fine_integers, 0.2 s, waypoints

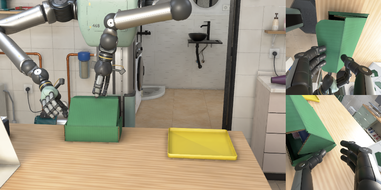R 497 -146 106, 62 56 -55, 78 -43 45, 38, tips 0 -29 145, 23 27 146, 0 27 146, -23 27 147. L 424 3 183, 3 -21 -98, 100 1 3, 38, tips 0 29 145, 23 -27 146, 0 -27 147, -23 -27 147. Base. Camera 2025 313 595, -97 -7 -25, -7 100 1
49655,-14611,10587,-21465,-16325,-14555,3786,0,-2899,14452,2303,2694,14638,0,2657,14634,-2303,2681,14651,42449,324,18251,20845,21080,-1922,3834,0,2924,14461,2303,-2747,14647,0,-2681,14672,-2303,-2661,14652,0,0,0

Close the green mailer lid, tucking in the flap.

49676,-13911,9083,-21421,-16405,-14595,3869,0,-2899,14424,2303,2679,14630,0,2697,14605,-2303,2679,14646,42433,325,18260,20842,21072,-1917,3850,0,2893,14455,2303,-2768,14652,0,-2688,14666,-2303,-2755,14637,-8,11,-2
